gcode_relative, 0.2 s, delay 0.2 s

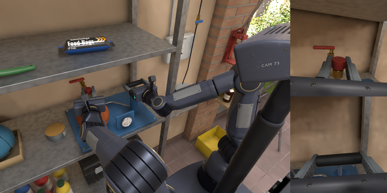R 521 30 1174, 100 0 -8, 0 -100 0, 90. L 522 249 1211, 96 -27 9, -27 -96 0, 28. Camera -113 394 1650, 66 -45 -60, -54 -84 4

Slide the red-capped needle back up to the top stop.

T1 G91 G1 X0.1 Y-0.1 Z20.7 A0.0 B0.0 C0.0 S79.8
T2 G91 G1 X0.4 Y-0.1 Z-0.2 A0.0 B0.0 C0.0 S0.0
